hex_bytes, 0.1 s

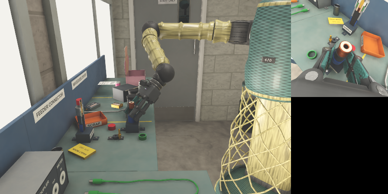R -66 371 851, -64 67 -37, -50 0 86, 35. Base. Camera 449, -1 33 94, 100 3 0

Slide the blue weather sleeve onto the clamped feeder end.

7F87FE8067FC7F57FA76E800800800
